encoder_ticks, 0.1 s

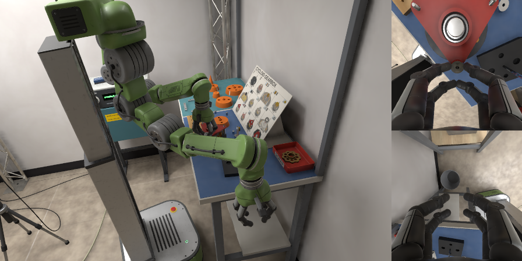R joints 64 -17 75 50 138 130 -96, 286 -576 131, 10 -2 -99, -97 24 -10, 25, tips 18 -20 146, 18 21 147, -18 21 147, -18 -20 147. L joints -50 -18 66 62 126 141 -53, 335 -105 117, 0 0 -100, 66 -75 -1, 20, tips 19 18 146, 18 -17 145, -18 -6 141, -18 6 141. Torso joints 784. Base. Camera 9 -951 759, 27 79 -56, 92 -38 -11
2779,1851,2896,2612,3618,3526,956,25,18,-20,146,18,21,147,-18,21,147,-18,-20,147,1481,1838,2798,2748,3477,3649,1442,20,19,18,146,18,-17,145,-18,-6,141,-18,6,141,784,0,0,2048

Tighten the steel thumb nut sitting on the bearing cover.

2778,1850,2896,2613,3617,3526,956,25,18,-20,146,18,21,147,-18,21,147,-18,-20,147,1485,1789,2861,2719,3502,3615,1157,5,19,3,140,18,3,137,-18,3,137,-18,-3,137,784,0,0,2048
